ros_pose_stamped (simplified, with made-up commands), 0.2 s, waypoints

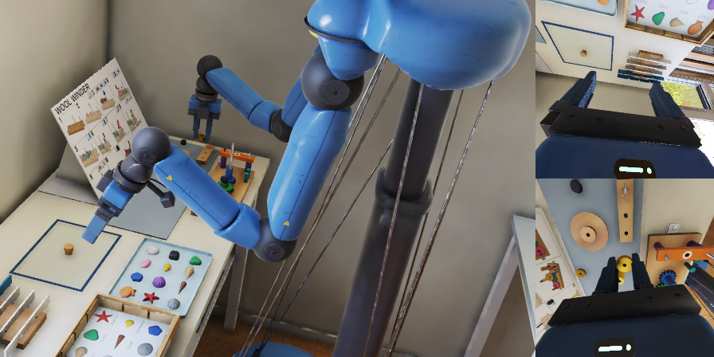R 467 -442 112, 1 -1 -100, -99 -14 -1, 26. L 482 285 247, 43 0 -90, 0 100 0, 94. Base. Camera 31 1371 1071, 10 -86 -50, -97 -20 15
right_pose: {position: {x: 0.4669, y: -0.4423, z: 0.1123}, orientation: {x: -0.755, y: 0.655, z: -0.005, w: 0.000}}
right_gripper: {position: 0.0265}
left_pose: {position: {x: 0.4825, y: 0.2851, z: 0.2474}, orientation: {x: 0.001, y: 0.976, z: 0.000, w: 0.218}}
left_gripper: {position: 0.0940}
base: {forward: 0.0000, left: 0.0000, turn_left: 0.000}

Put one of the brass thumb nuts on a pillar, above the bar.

right_pose: {position: {x: 0.4277, y: -0.4504, z: 0.1223}, orientation: {x: -0.853, y: 0.522, z: 0.000, w: 0.001}}
right_gripper: {position: 0.0003}
left_pose: {position: {x: 0.4821, y: 0.2851, z: 0.2481}, orientation: {x: 0.001, y: 0.976, z: 0.002, w: 0.218}}
base: {forward: -0.0002, left: 0.0001, turn_left: 0.000}
